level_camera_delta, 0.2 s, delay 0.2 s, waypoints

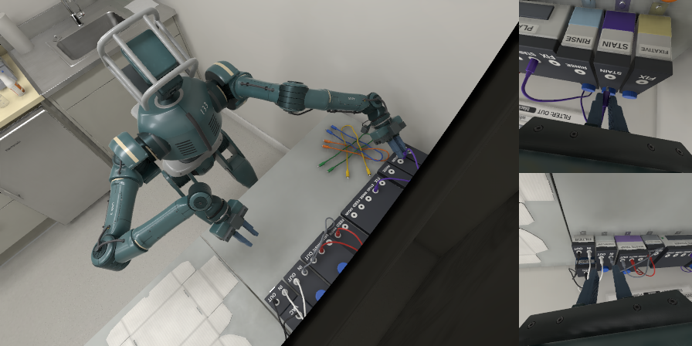R -177 798 299, 49 82 -28, 50 0 87, 25. L 346 881 603, 47 59 -65, 81 0 58, 11. Base. Camera 1039, -16 82 54, 98 19 0

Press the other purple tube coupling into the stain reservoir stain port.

R500499500499500500500 L498509504500500500489 B500500500
